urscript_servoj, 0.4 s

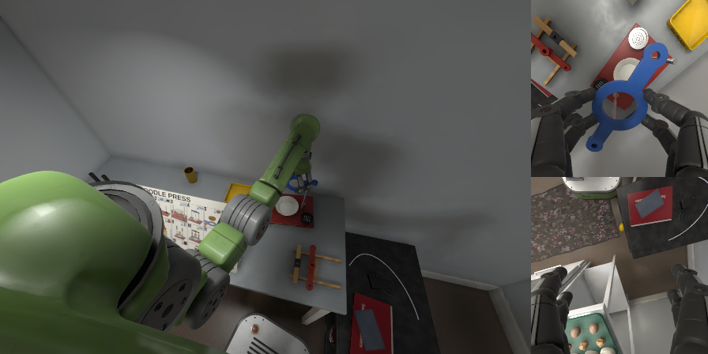R joints 71 -27 88 52 118 151 46, 206 -561 262, 0 0 -100, 100 1 0, 126, tips 18 -74 147, 18 74 147, -18 74 147, -18 -74 147. L joints -3 12 61 37 55 -141 -63, 587 163 258, 0 -1 -100, 52 85 -1, 55, tips 19 36 146, 18 -36 146, -18 -35 146, -18 36 146. Torso joints 836. Base. Head 28 50. Camera 102 35 878, 56 30 -77, 47 -88 0
servoj([1.2410, -0.4669, 1.5407, 0.9139, 2.0541, 2.6280, 0.8037]) # right
rq_move(0) # right
set_thumb([0.018, -0.074, 0.147]) # right
set_index([0.018, 0.074, 0.147]) # right
set_middle([-0.018, 0.074, 0.147]) # right
set_ring([-0.018, -0.074, 0.147]) # right
servoj([-0.0607, 0.2067, 1.0626, 0.6448, 0.9678, -2.4638, -1.1002]) # left
rq_move(143) # left
set_thumb([0.019, 0.036, 0.146]) # left
set_index([0.018, -0.036, 0.146]) # left
set_middle([-0.018, -0.035, 0.146]) # left
set_ring([-0.018, 0.036, 0.146]) # left
set_torso([0.836])
set_base([0.000, 0.000, 0.0000])
set_head([0.4875, 0.8755])

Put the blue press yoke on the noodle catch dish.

servoj([1.2430, -0.4671, 1.5408, 0.9139, 2.0546, 2.6275, 0.8023]) # right
servoj([-0.0111, 0.3027, 0.9056, 0.6758, 0.9082, -2.4012, -1.3546]) # left
rq_move(173) # left
set_thumb([0.019, 0.008, 0.138]) # left
set_index([0.018, 0.004, 0.132]) # left
set_middle([-0.018, 0.004, 0.132]) # left
set_ring([-0.018, -0.002, 0.133]) # left
set_base([0.000, 0.000, -0.0001])
set_head([0.4855, 0.8746])
